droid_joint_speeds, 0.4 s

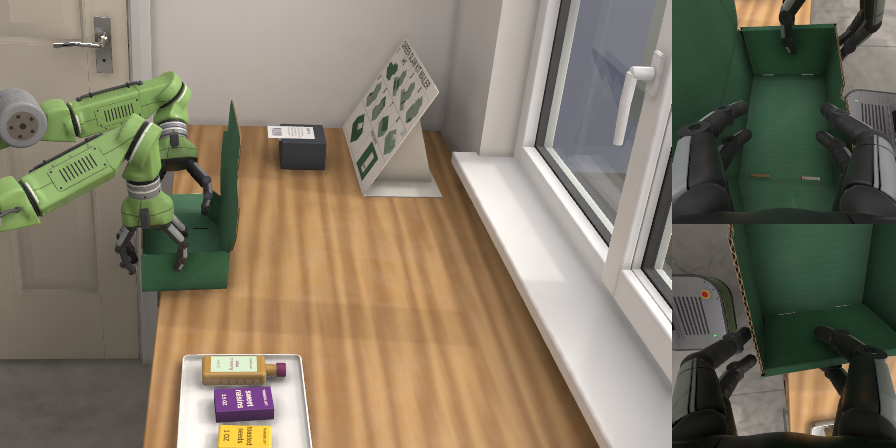R joints -32 11 74 24 46 -129 76, 533 83 58, 10 6 -99, 99 3 10, 68, tips 19 -43 147, 18 42 146, -18 41 146, -18 -42 146. L joints 26 6 85 8 93 -133 40, 565 245 87, 16 -67 -73, -99 -14 -8, 80, tips 18 48 147, 18 -48 147, -18 -48 147, -18 48 147. Torso joints 598. Base. Camera 730 -1438 954, 8 88 -47, 100 -5 7

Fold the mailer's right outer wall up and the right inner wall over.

[0.00, 0.00, 0.00, 0.00, 0.00, 0.00, 0.00, 0.43, 0.000, 0.000, 0.000, 0.000, 0.003, 0.002, 0.000, 0.006, 0.002, 0.000, 0.000, 0.000, -0.28, 0.09, -0.46, -0.08, 0.24, 0.34, -0.24, 0.36, 0.000, 0.000, 0.000, 0.000, 0.000, 0.000, 0.000, 0.000, 0.000, 0.000, 0.000, 0.000, 0.000, 0.000, 0.000, 0.000]
